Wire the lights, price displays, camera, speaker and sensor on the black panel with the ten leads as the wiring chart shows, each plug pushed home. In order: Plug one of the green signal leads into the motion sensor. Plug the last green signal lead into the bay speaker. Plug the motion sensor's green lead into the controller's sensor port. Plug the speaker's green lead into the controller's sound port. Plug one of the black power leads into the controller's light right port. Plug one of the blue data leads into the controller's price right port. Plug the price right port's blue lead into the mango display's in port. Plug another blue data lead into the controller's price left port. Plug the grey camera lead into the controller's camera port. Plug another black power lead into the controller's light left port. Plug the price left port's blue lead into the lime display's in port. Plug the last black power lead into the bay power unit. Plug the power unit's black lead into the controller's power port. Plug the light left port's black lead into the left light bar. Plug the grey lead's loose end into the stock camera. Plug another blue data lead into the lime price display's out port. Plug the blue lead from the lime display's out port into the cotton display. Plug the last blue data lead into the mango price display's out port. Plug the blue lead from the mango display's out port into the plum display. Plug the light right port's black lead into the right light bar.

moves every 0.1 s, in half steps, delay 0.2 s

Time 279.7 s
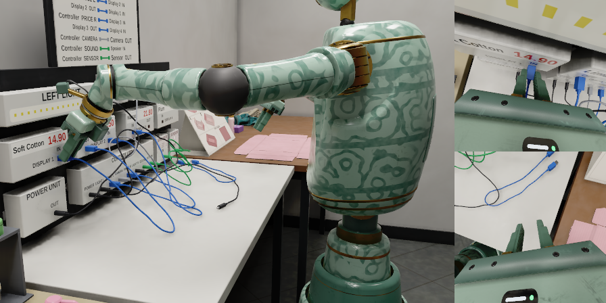C512 R527575659450586488476500597027e619559670 L404565502442580516527501596015e496521453

L494500501502500504500
hold
hold
hold
hold
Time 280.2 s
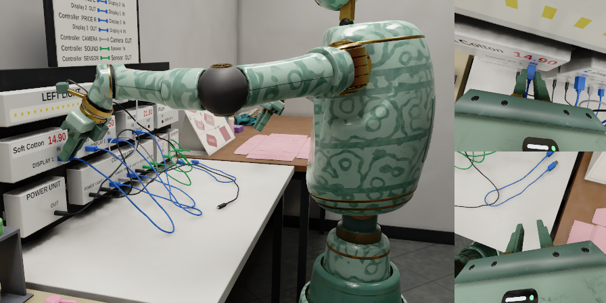C512 R527575659450586488476500597027e619559670 L404565502443580516528501596015e496521453

L494500503502500504500
R496500500 L492498503
R492500495498502500500
R485500487494502499500e485502505
R478500480492504499500e475506506
R472500475490504497500e467504509
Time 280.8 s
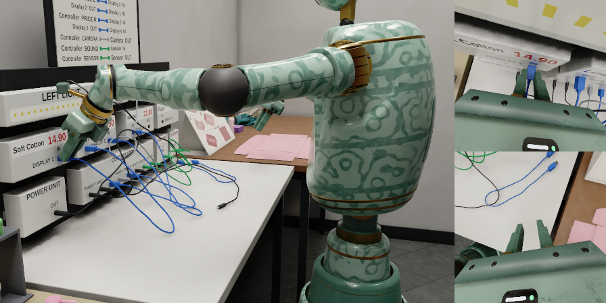C512 R526575659450586488477500597027e619559671 L404565502442580516528501596015e497521452

R467500467490506497500e459502510
R461498462488508497500e453500512
R460498458486510497500e449498513 L494498503
R458496456486510495500e440494516
R458496456489512493500e434488516
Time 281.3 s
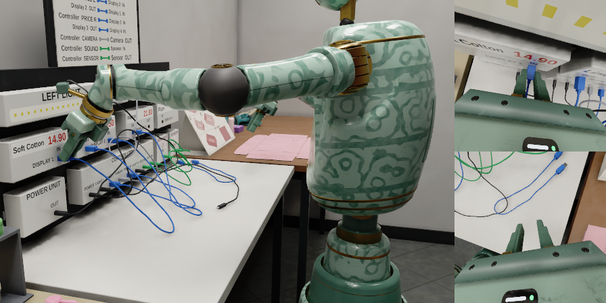C512 R519575652451586483482509598027e609559673 L404565502442580516528501596015e497521452

R460496458491514491500e434480518
R462498460493516489500e434472518
R465498467497520490500e434466518
R470498475499524490500e438458518
R473502485501526488500e444452521
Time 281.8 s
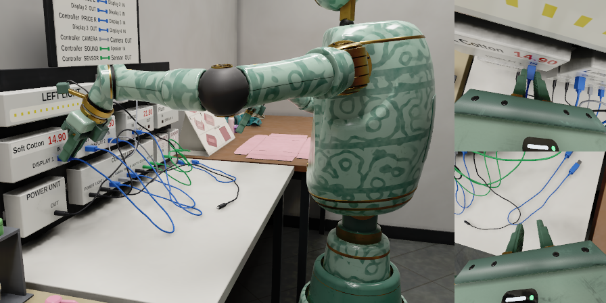C512 R508575641456588482496518598027e592555678 L404565502442580516527501596015e497521452

R476502496505528490500e448448517
R481502508507530493500e456444516
R484502519509534493500e464442517
R487500529509536495500e469442513
R489498535510536497500e477442512
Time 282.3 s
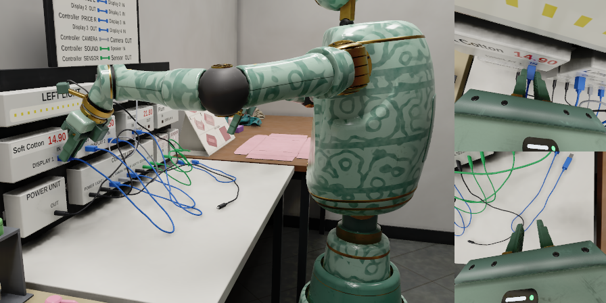C512 R502575638462592496522514596027e578543683 L404565502442580516527501596015e497521452

R492498541510534499500e485446511
R494496544512534501500e487450509
R498496546510532503500e493454507
R498494544510530503500e493458505
R500494540508526503500e499464506
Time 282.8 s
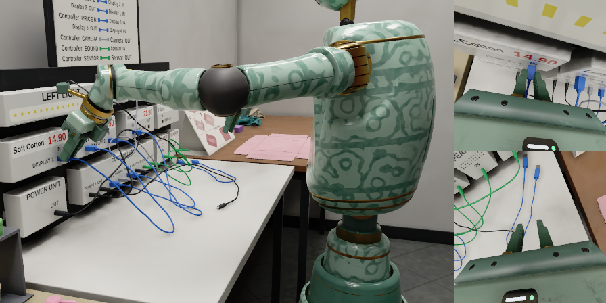C512 R500575648466592517553504585027e572528686 L404565502442580516527501596015e497521452

R501494534508522503500e500472504
R501496530506518503500e500478502
R500496522504512502500e502484502
R499498512502506502500
hold
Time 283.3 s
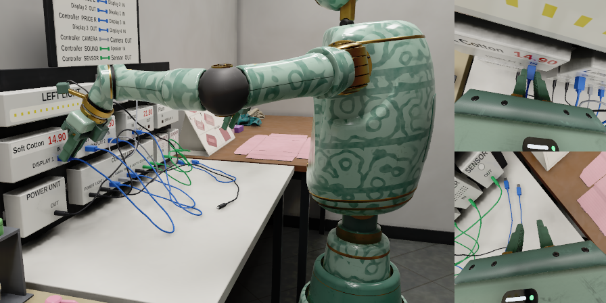C512 R500574658469590532571500570027e571519687 L404565502442580516527501596015e497521452

hold
R500500500
hold
L498500500500500500500
hold
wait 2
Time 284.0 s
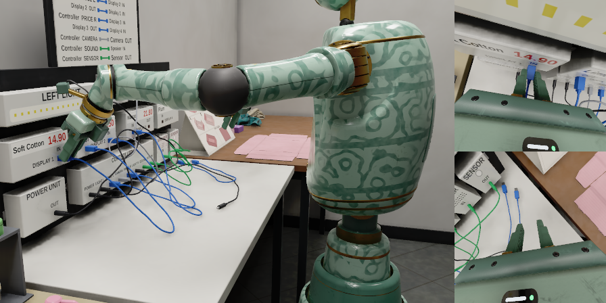C512 R500573659469589533573500568027e571518687 L404565502442580516527501596015e497521452

L500500500
hold
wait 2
L500500500500500500513
hold
hold
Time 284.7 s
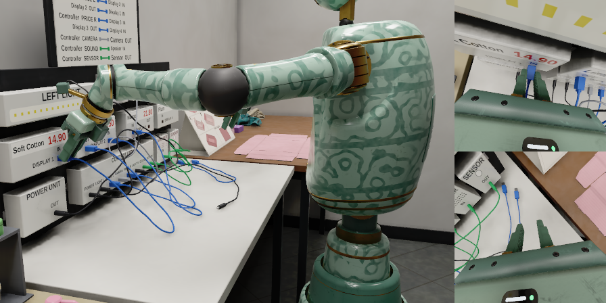C512 R500573659469589533573500568027e571518687 L404565502442580516527501596015e497521452

R483510510500504500500 L508482497502500502500
R454524524502508500500 L521460494
R431538534502508500500 L545450490500506500500
R422546541502510502500 L574458487498518496500
R420554543504510502500 L598476483499526494500
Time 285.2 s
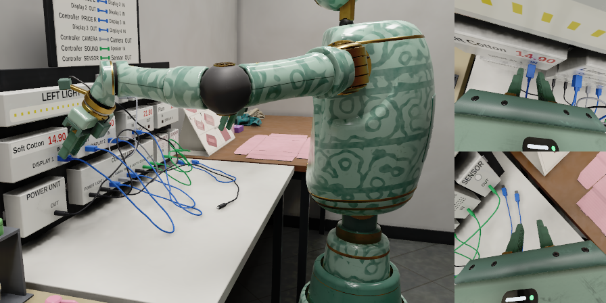C512 R495576662470589534575500566027e568520686 L406561501441579516527501596028e498520450

R422560541504508502500 L610502484499528494500
R433564534502506502500 L612522485497528494500
R445570529502506502500 L610534486497530492500
R460566520 L610540488497528492500
R475560512 L612542489497526492500
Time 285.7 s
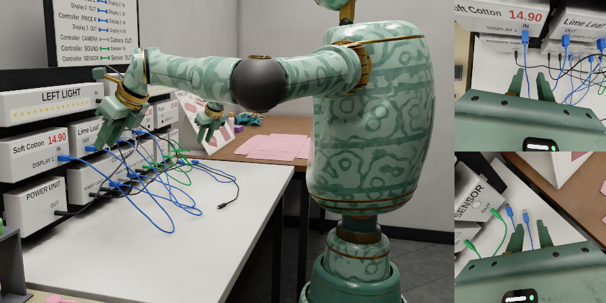C512 R476591673473588539580499559027e555528678 L430558497448581526546501589028e513517434

R489538505 L610542488499524494500
R498518502 L610542486499522494500
L606538488497520494500
L599534489496516496500
L585526490498510496500
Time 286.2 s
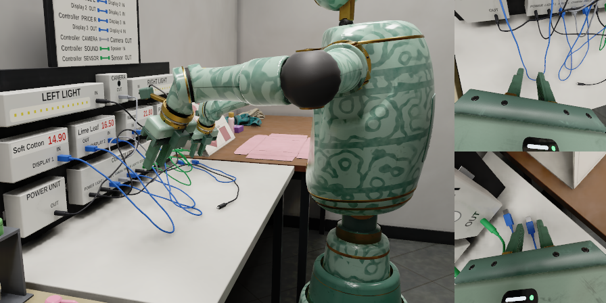C512 R470604676473588540581499558027e550535673 L461569493460585535567501575028e536512422

L569516492e551488487
Re498494500 L547510494500502498500
L520504498
hold
hold
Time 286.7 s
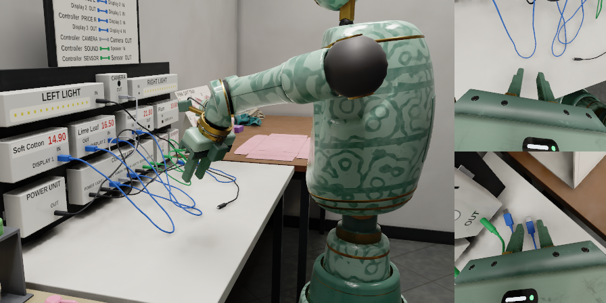C512 R470604676473588540581499558027e550534673 L479574491463586536571501570028e547509419

hold
R502502498500500502500
R503504494500498502500
R503506492502496502500
R503506494502496502500
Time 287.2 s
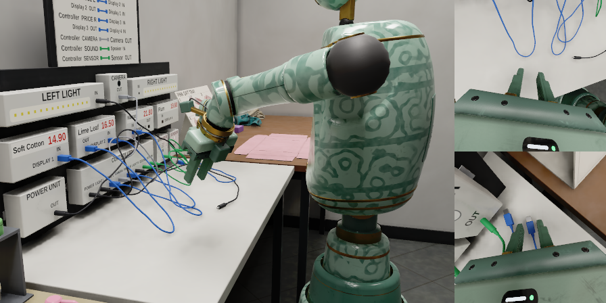C512 R470604676472587540581499558027e550534673 L479574491464586536571501570028e547509419

R503508494
R502510496
R502512498
R500510500
R500510500
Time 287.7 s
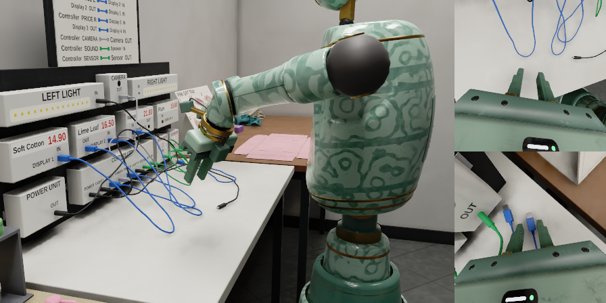C512 R470607675470587540580500560027e551535673 L479574491464586536571501570028e547509419

R500510500
R500510500
R500508500
R502506500
R502506500
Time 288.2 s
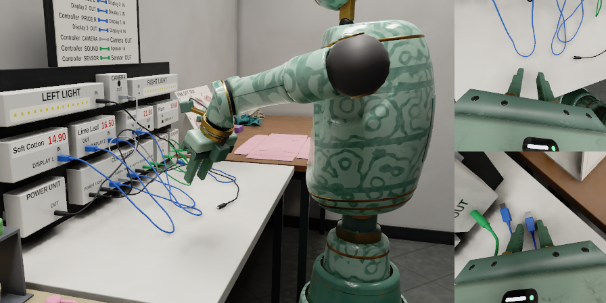C512 R470610675471587540580500560027e550537672 L479574491464586536571501570028e547509419

R500506500
R500506500
R500500500
hold
hold
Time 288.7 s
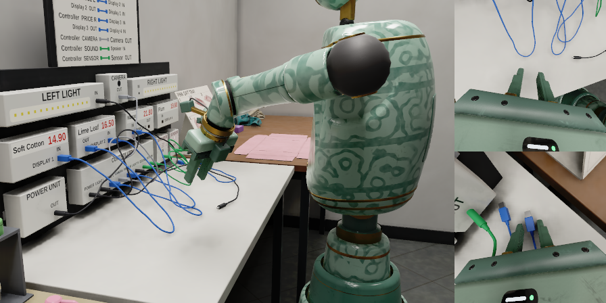C512 R470611675470587540580500560028e550538672 L479574491464586536571501570028e547509419

hold
hold
hold
R500500500500500502472
hold
hold
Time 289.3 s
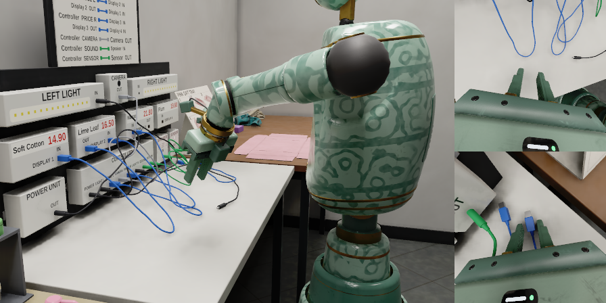C512 R470611675470587540580500560028e550537672 L479574491464586536571501570028e547509419

hold
R500498500
R502484500
R502466500
R502450500
R500448502
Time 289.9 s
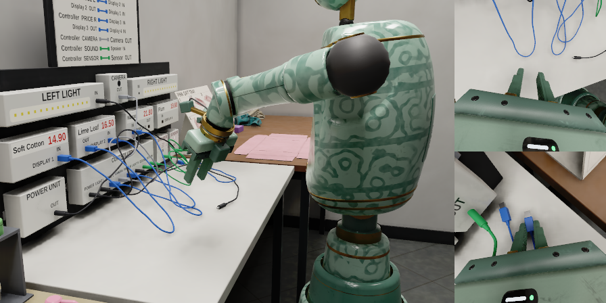C512 R470610675470587540580500560015e551537673 L479574491464586536571501570028e547509419

R500466502
R500486500
hold
hold
R499462490500496500500
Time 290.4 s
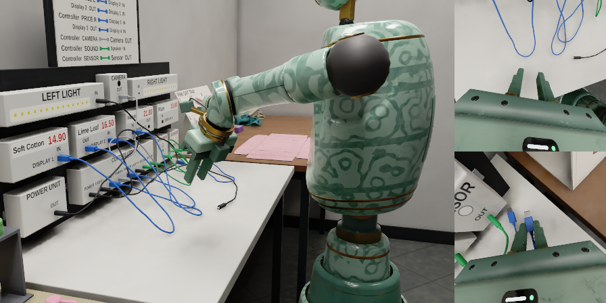C512 R470600675470587540580500560015e552533675 L479574491464586536571501570028e547509419

R496424478500492500500
R495404463500488498500
R493402451500484498500e490454503
R490406435502480498500e482454496
R490416419500476498500
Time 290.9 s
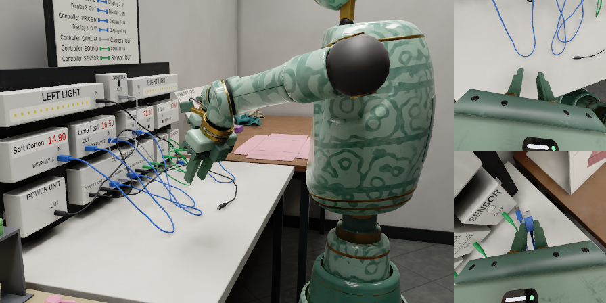C512 R469588670468587538577500564015e552528676 L479574491464586536571501570028e547509419

R487428406500474500500
R483440400500472500500
R480456396500470498500
R476470391500468498500
R468482389500468500500
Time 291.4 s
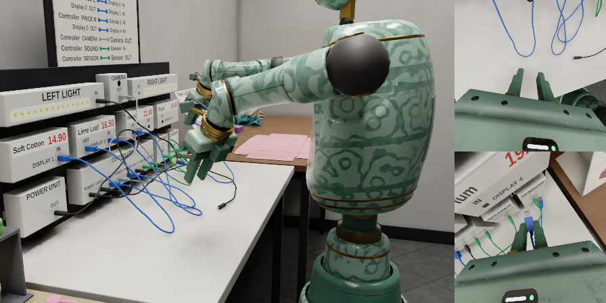C512 R465566646460587529558500581015e543518671 L479574491464586536571501570028e547509419

R460494390498470500500
R453508405498474500500
R447516421500478500500
R447520445500486500500
R453518465
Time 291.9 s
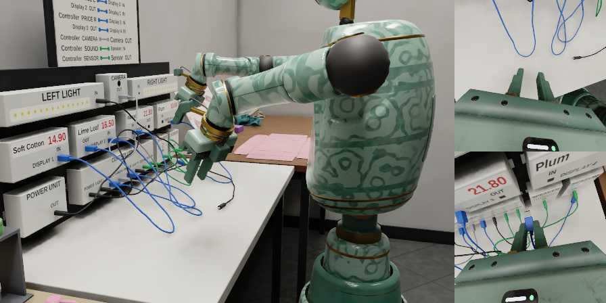C512 R455564620455588518536500593015e532519659 L479574491464586536571501570028e547509419

R473512485
R490504497
R500500504500500502500
hold
hold
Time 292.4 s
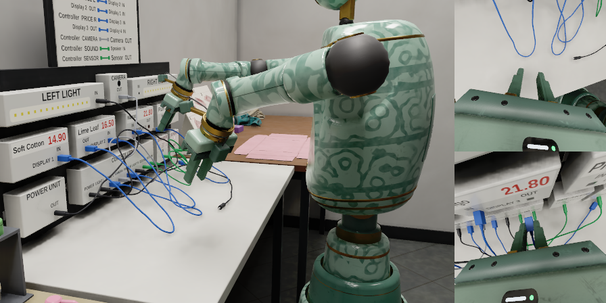C512 R445568612455588515531500595015e526521649 L479574491464586536571501570028e547509419

R498498502
R497496506
R495494510
R495494512500500502500
R495496510
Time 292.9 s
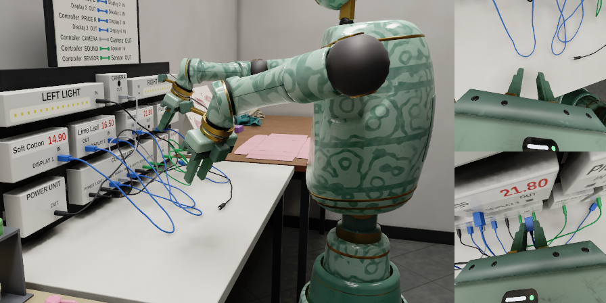C512 R445567613454588515530500595015e526521649 L479574491464586536571501570028e547509419

R495496510
R495496508
R493496505
R493498505502500500500
R491498505
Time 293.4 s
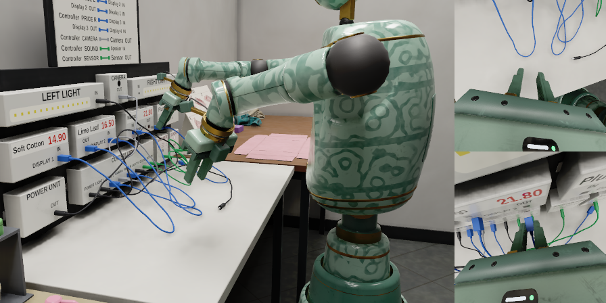C512 R443567615453587514530501595015e526521650 L479574491464586536571501570028e547509419

R490498503
R490498503
R490500503
R490500503
R487500505
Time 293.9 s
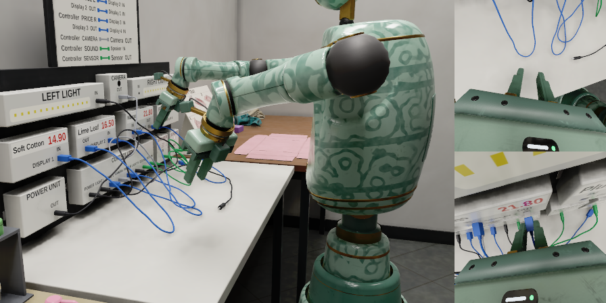C512 R441566616454587515530500595015e525521648 L479574491464586536571501570028e547509419

R485500507
R485500507
R483500506
R481500508
R481500508
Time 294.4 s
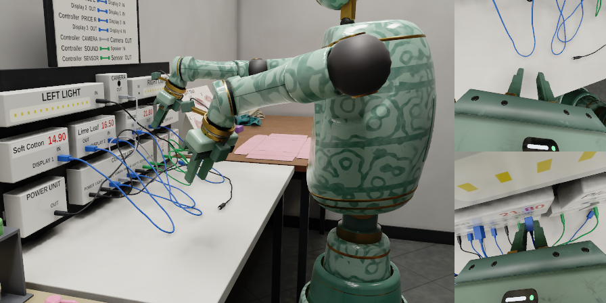C512 R439566617454588514530500595015e525521647 L479574491464586536571501570028e547509419

R479500510
R475500512
R494504501500500500500
R494502503502502504500
hold
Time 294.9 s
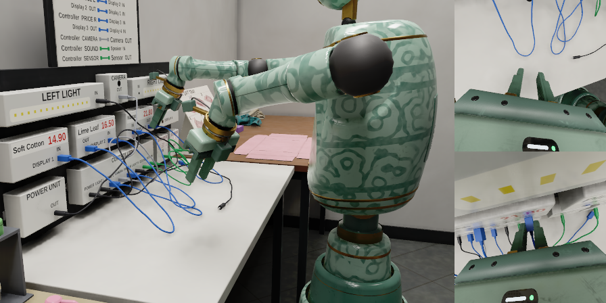C512 R438566617456588514530500595015e524521645 L480574491464586536571501570028e547509419

hold
R492502503500500502500
hold
R498502502500500500500
hold
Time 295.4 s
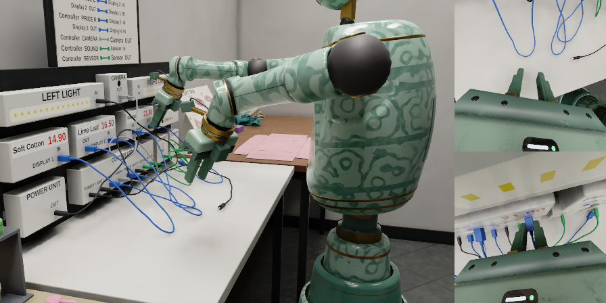C512 R438566617455588515531500595015e524521646 L479574491464586536571501570028e547509419

hold
hold
R500500500
hold
hold
hold
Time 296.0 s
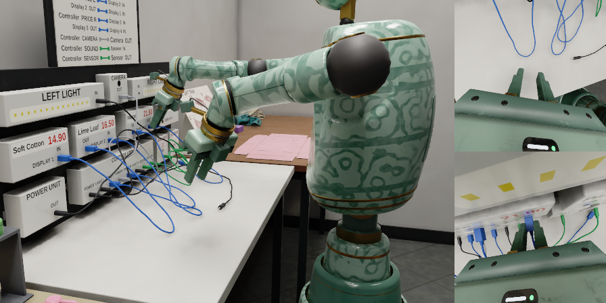C512 R438566617455588515531500595015e524521646 L479574491464586536571501570028e547509419

hold
R500500500500500500513
hold
hold
hold
R506488499500500502500
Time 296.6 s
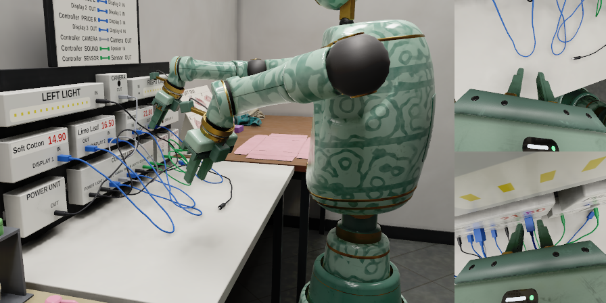C512 R438566617455588515531500595028e524521646 L479574491464586536571501570028e547509419

R518466498500500504500
R536454499500508500500
R556462505499522494500
R563482514495532489500
R562514526493536487500
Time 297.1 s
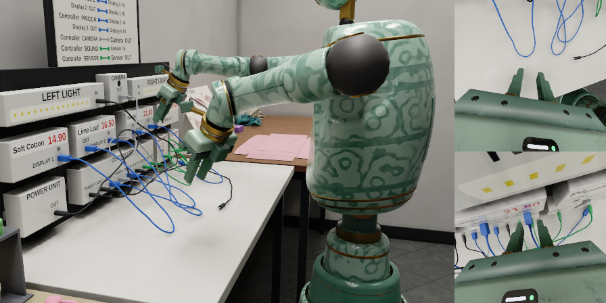C512 R443560616455588516534500594028e525518649 L479574491464586536571501570028e547509419

R555540535491538487492
R551558539491538487500
R546572543491538487500
R542582546489538487500
R540592548489536489500
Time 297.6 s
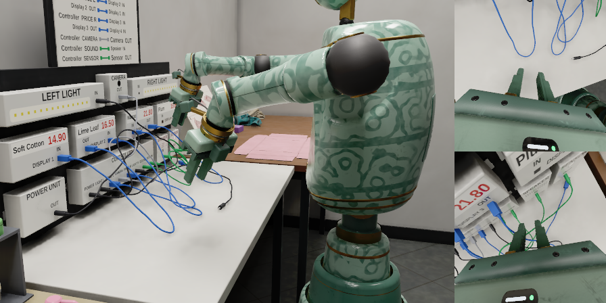C512 R458567624471593523563501578020e529517656 L479574491464586536571501570028e547509419

R534598547489534491500
R528600541491528493500
R523594530492522495500
R518584524494516497500
R513570515
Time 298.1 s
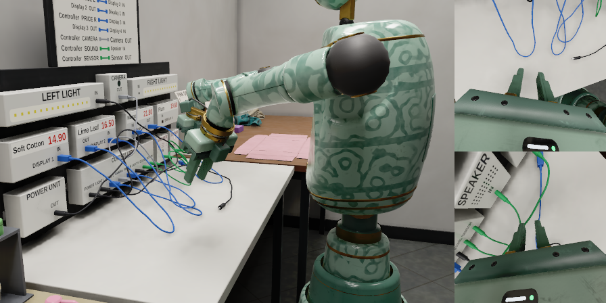C512 R467593636486597521583500555020e535528661 L479574491464586536571501570028e547509419

R509548509500502500500
R504522504
hold
hold
hold
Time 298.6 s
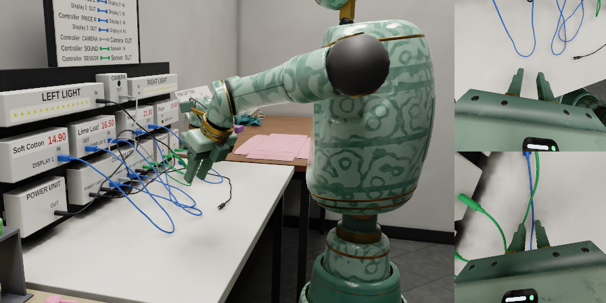C512 R470606639488597521587500550020e538536661 L479574491464586536571501570028e547509419

R502500500
R502502498498500498500
R502506498
R502508498498500496500
R502508500
R502508500
R502510498
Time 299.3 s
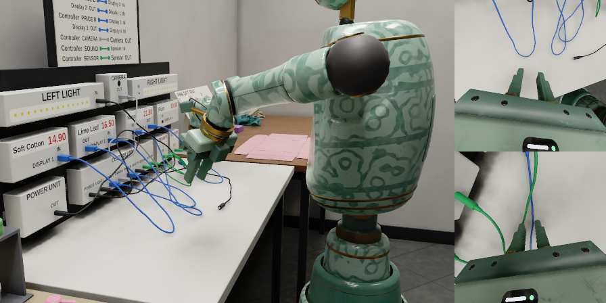C512 R470607638490598520586499550020e537537660 L479574491464586536571501570028e547509419

R502510498
R502510498
R502510498
R504510498
R504510498
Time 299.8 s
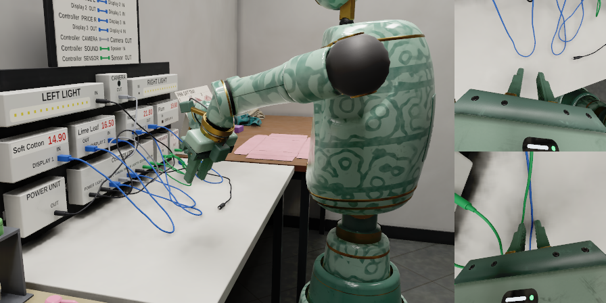C512 R471610638490598520586499550020e537538659 L479574491464586536571501570028e547509419

R502510498
R500498500
hold
R500500500
hold
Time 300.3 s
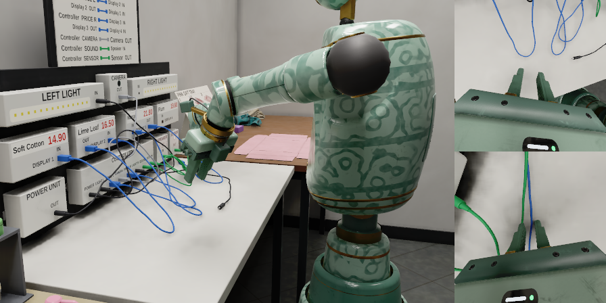C512 R471611638490597520587499550020e538539659 L479574491464586536571501570028e547509419

hold
hold
R500500498500500500480
hold
hold
hold
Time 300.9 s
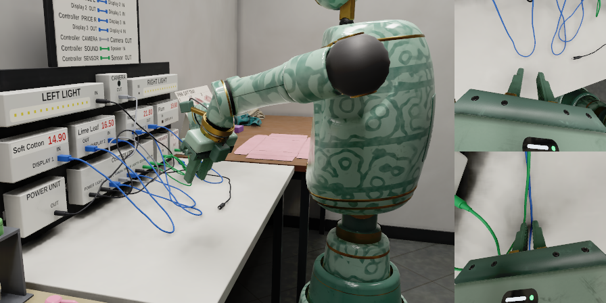C512 R471611638490598520586499550002e537539659 L479574491464586536571501570028e547509419

hold
R502494500
R502486500
R500486502
hold
hold
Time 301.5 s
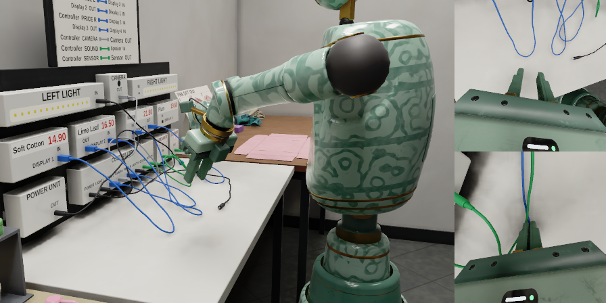C512 R471609638490597520586499550002e538538660 L479574491464586536571501570028e547509419

R522492500500490502500
R544486504502482502500
R561486510502476500500
R569488511500474500500
R573492511500472500500
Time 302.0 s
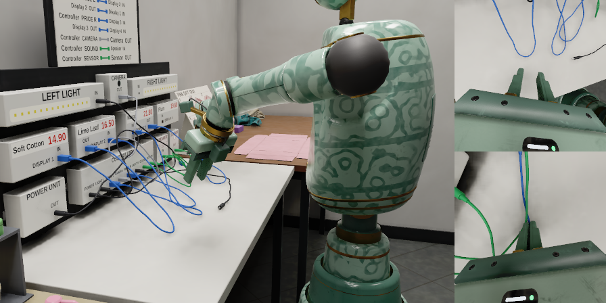C512 R476607638487597520582500558002e541537664 L479574491464586536571501570028e547509419

R573494513500474500500
R573498513500474498500
R573500513500474500500
R573502511500476500500
R573502513500478500500
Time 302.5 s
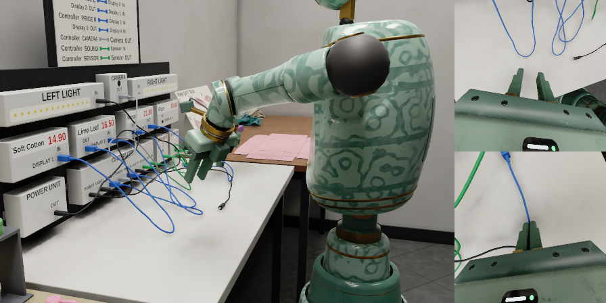C512 R495605641482597516565500576002e556535677 L479574491464586536571501570028e547509419

R567504510500480500500
R557504509500484500500
R549506509
R539506508500496498526
R522504502
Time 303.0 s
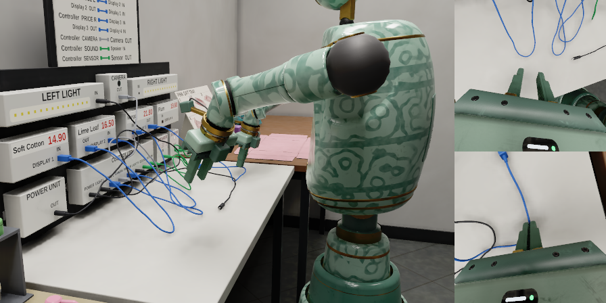C512 R513606644479597512551500586002e573534685 L479574491464586536571501570028e547509419

R508502501500500500500
hold
R500496500
R500480500
R500462502
